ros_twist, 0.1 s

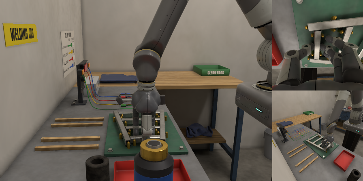R 475 -74 42, 1 -5 -100, 1 -100 5, 15, tips 0 -22 176, 30 33 178, 0 16 179, -30 34 178. Base. Camera 548 740 417, -5 -97 -25, -100 5 0

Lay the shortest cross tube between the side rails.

twist: {linear: {x: 0.000, y: 0.000, z: 0.000}, angular: {x: 0.00, y: 0.00, z: 0.00}}
gripper: {position: 0.001}
thumb: {thumb_x: 0.000, thumb_y: 0.010, thumb_z: 0.000}
index: {index_x: 0.000, index_y: 0.000, index_z: 0.000}
middle: {middle_x: 0.000, middle_y: -0.009, middle_z: 0.000}
ring: {ring_x: 0.000, ring_y: 0.000, ring_z: 0.000}
cmd_vel: {linear: {x: 0.000, y: 0.000}, angular: {z: 0.00}}
